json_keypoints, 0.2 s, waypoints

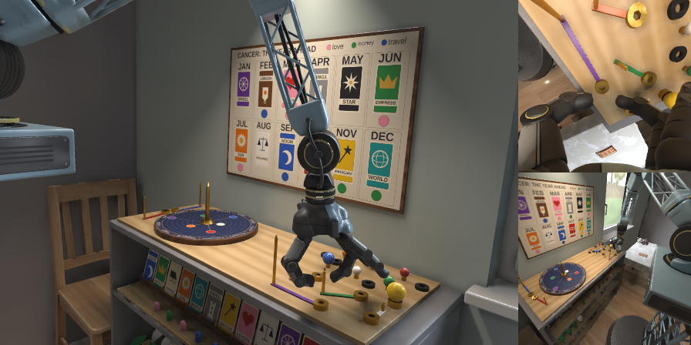R 516 -453 950, 9 -6 -99, 78 -62 11, 35, tips 0 -30 158, 30 125 157, 0 28 160, -30 124 157. Camera -181 -782 1301, 80 58 -16, 59 -80 5
{"arm": {"points": [505.8, -445.3, 1068.9, 494.5, -436.0, 946.7, 537.5, -469.9, 952.5], "thumb": [0.0, -30.4, 157.9], "index": [30.3, 124.7, 157.0], "middle": [0.0, 27.9, 159.9], "ring": [-30.3, 124.4, 156.8]}}

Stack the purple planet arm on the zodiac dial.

{"arm": {"points": [506.3, -447.6, 1044.8, 495.0, -438.2, 922.5, 538.1, -472.2, 928.4], "thumb": [0.0, -30.4, 157.6], "index": [30.3, 124.7, 157.7], "middle": [0.0, 28.4, 159.9], "ring": [-30.3, 124.6, 156.1]}}
